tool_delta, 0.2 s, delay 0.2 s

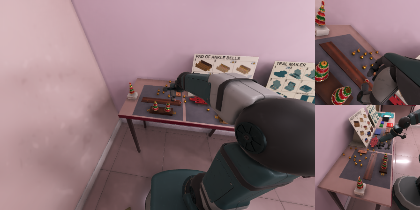R 92 461 520, -8 100 1, -2 -1 100, 11, tips 18 28 106, 18 65 108, 6 43 74. Base. Camera 579, 0 71 70, 100 0 0

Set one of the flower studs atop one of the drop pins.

R459547529496516531498t500501500i500498499m500500500 B500500500
